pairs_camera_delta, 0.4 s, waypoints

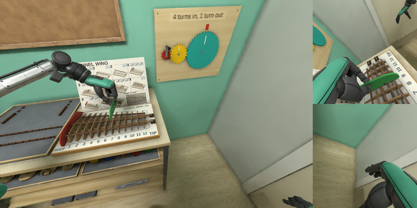R 502 421 366, 4 78 62, 26 -61 75, 96, tips 15 -12 123, 21 106 124, 4 106 125, -13 107 122, -28 104 102. L -201 -6 475, 15 82 55, -96 24 -10, 0, tips 15 -40 124, 16 -55 125, 7 -45 65, -10 -42 57, -22 -41 52. Base. Head 15 30. Camera 1287, -4 -78 -62

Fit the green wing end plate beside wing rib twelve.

R: thumb thumb_x=+0 thumb_y=+0 thumb_z=+0 index index_x=+0 index_y=+0 index_z=+0 ring ring_x=+0 ring_y=+0 ring_z=+0 | L: position x=+142 y=-5 z=+17 rotation rx=-2.3 ry=+0.3 rz=+0.1 thumb thumb_x=+1 thumb_y=-6 thumb_z=-1 index index_x=+1 index_y=+6 index_z=-2 middle middle_x=+0 middle_y=+0 middle_z=+0 ring ring_x=+0 ring_y=+0 ring_z=+0 little little_x=+0 little_y=+0 little_z=+1 | base forward=+0 left=+0 turn_left=+0.0
